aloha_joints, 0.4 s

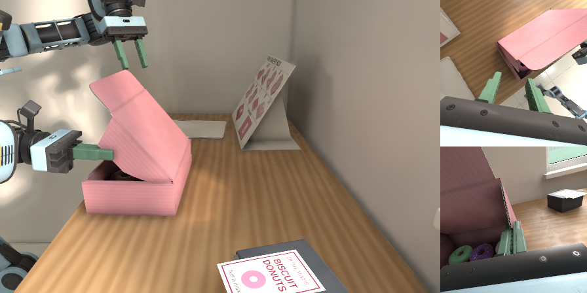R joints 101 37 -111 132 -23 -102 103, 507 -139 135, 100 -3 -8, -3 -100 1, 2. L joints 124 46 -73 111 95 -86 18, 504 154 276, 28 -30 -91, -75 -66 -1, 46. Torso joints 408. Base. Camera 714 -726 368, 2 94 -35, 100 -2 0
[2.164, 0.810, -1.281, 1.944, 1.654, -1.495, 0.321, 0.42, 1.758, 0.641, -1.932, 2.308, -0.394, -1.778, 1.805, 0.02, 0.408, 0.000, 0.000, 0.000]

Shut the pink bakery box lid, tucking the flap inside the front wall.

[2.225, 0.612, -1.273, 1.723, 1.763, -1.652, 0.032, 0.45, 1.758, 0.646, -1.928, 2.311, -0.386, -1.769, 1.813, 0.00, 0.408, 0.000, 0.000, 0.000]
